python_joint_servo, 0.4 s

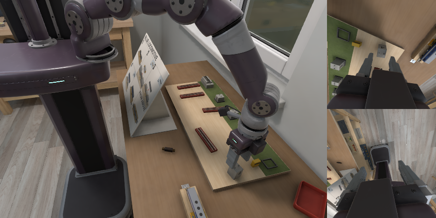R joints -23 2 7 116 0 55 23, 344 -67 384, 0 0 -100, 0 -100 0, 94. L joints 49 65 10 67 0 39 -34, 394 567 91, 0 0 -100, 25 -97 0, 48. Torso joints 802. Base. Camera 687 267 576, -75 17 -64, 22 98 1
right.servo_j([-0.403, 0.037, 0.125, 2.022, 0.000, 0.959, 0.402])
right.gripper.move(0.094)
left.servo_j([0.848, 1.126, 0.166, 1.168, 0.005, 0.681, -0.594])
left.gripper.move(0.048)
torso.move(0.802)
base.move(0.000, 0.000, 0.000)

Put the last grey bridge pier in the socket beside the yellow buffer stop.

left.servo_j([0.849, 1.192, 0.169, 1.122, 0.006, 0.659, -0.596])
